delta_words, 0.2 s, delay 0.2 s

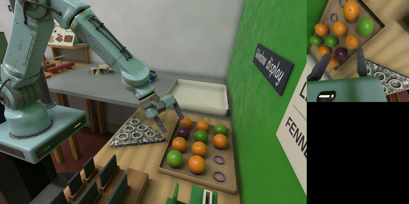R 42 322 450, 49 82 -28, -76 25 -60, 72. Base. Camera 426, 1 45 89, 100 -2 0

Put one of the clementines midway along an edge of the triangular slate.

R right 4 down 3 near 1 ccw 1 B500500500
